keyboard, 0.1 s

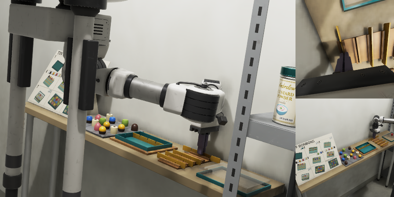R 243 412 1428, 0 100 0, -71 0 -70, 2. Camera 440, 2 17 99, 99 -12 0

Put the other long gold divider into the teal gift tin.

> r3 x2
